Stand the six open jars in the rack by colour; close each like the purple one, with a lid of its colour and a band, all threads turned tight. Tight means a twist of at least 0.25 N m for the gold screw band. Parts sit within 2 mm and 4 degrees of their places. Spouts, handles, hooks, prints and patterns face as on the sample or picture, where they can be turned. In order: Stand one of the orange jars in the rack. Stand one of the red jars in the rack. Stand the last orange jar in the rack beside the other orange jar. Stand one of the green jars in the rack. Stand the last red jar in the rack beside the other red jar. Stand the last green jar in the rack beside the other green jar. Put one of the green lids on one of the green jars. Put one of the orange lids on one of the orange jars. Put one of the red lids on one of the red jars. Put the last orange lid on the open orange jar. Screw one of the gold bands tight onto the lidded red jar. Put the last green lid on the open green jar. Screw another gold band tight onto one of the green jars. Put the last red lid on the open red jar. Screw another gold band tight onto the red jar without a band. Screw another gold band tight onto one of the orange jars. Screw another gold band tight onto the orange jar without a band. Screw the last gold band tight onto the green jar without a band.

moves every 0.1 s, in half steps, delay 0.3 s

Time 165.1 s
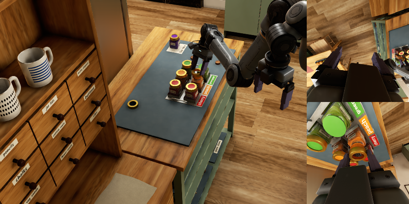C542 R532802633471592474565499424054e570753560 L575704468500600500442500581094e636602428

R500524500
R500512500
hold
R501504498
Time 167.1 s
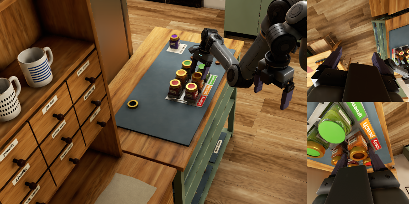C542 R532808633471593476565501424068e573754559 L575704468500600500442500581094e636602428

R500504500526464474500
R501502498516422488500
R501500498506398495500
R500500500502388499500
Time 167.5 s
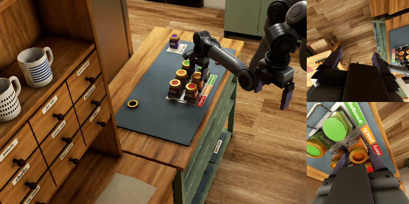C542 R532810633496600496569500428068e589758563 L575704468500600500442500581094e636602428

R499500502500386500500
R500500500498386499500
R498500499498386499500
R500500500500386500500
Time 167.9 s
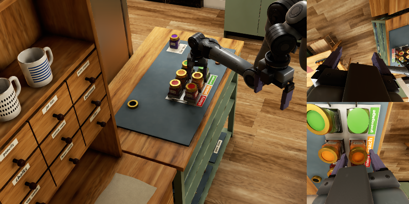C542 R532810633500600501600500499068e589758563 L575704468500600500442500581094e636602428

R500500500499386502500
R500500500500386500500
R500500500500386500500e478490518
R500500500498388499500
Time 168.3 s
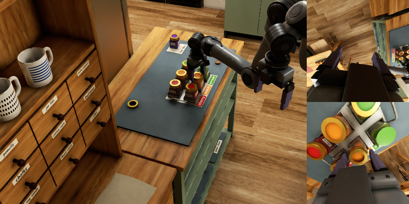C542 R532810633500600500564499577068e586757564 L575704468500600500442500581094e636602428

R499498502498386499500
R500500500500386500500
R500500500500386500500e494498507
R500500500500386500500e501500498
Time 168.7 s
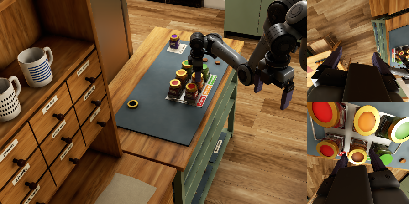C542 R532810633500600500482500598068e582755568 L575704468500600500442500581094e636602428

R501502498500386500500e501502498
R500500500500386500500e500500500
R500498500500386500500e500500500
R498500499500386500500e500500500
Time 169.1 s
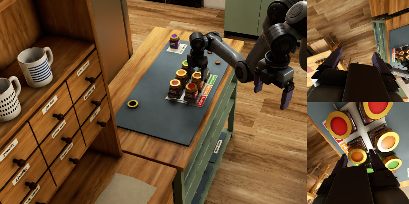C542 R532810633500600500412500548068e581754569 L575704468500600500442500581094e636602428

R500502500500386500500e500500500
R502500501500384500500e500500500
R500498500500384500500e500500500
R500500500500386500500
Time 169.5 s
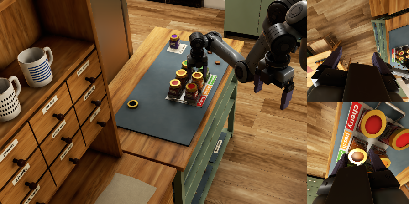C542 R532810633500600500407500463068e581754569 L575704468500600500442500581094e636602428

R500500500500394500500e493496508
R499500502500406500500
R501500498500442500500
R500498500500480500500
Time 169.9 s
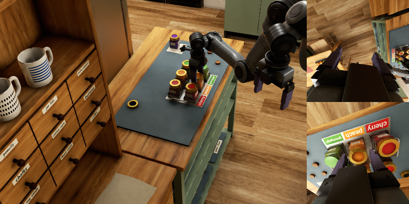C542 R532810633500600500469500405068e580754570 L575704468500600500442500581094e636602428

R500500500500496500500
hold
R500500500500502500475
R500500500
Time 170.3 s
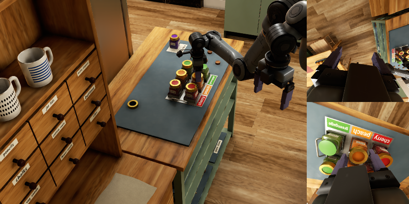C542 R532810633500600500505500400068e579753571 L575704468500600500442500581094e636602428

R500500500500500500500
hold
hold
hold
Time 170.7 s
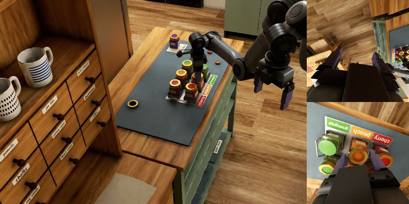C542 R532810633500600500504500400068e579753571 L575704468500600500442500581094e636602428

R500500500500502500500
R500502500500524500500
R500502500500552500500
R500504500500580500500
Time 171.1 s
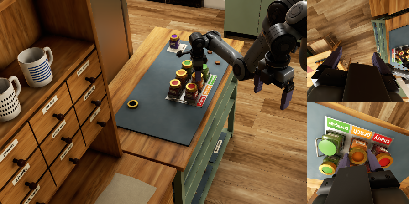C542 R532810633500600500504500400054e579753571 L575704468500600500442500581094e636602428

R500504500500602500500
R500504500500614500500
R500504500499614502500
R500504500501614502500
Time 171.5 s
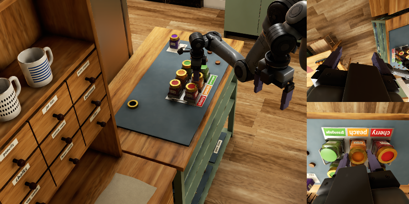C542 R532810633501600500459500409054e582755569 L575704468500600500442500581094e636602428

R499504498502616501500
R499504498500616500500
R499504498499614502500
R499502498499614502500
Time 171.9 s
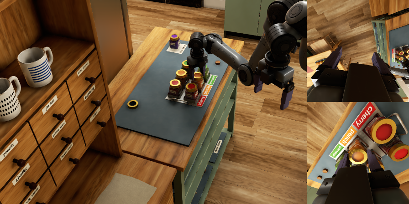C542 R532810633501600500404501473054e586757565 L575704468500600500442500581094e636602428

R498502499501614502500
R498502499501614502500
R498502499501616502500
R498504499502616501500
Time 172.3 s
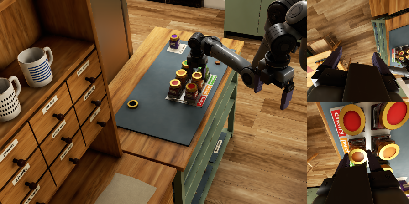C542 R532810633501600500418501557054e588757564 L575704468500600500442500581094e636602428

R498504499502614501500
R498504501502614501500
R498504501502614501500
R498504501502614501500
